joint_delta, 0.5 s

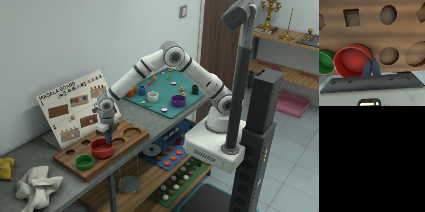R joints -54 40 89 0 51 53, 410 484 71, 0 0 -100, 2 -100 0, 4. Torso joints 494. Base. Camera -558 1334 1043, 52 -68 -52, -79 -61 1

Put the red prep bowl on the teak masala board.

R500508504501486499497 B500500500
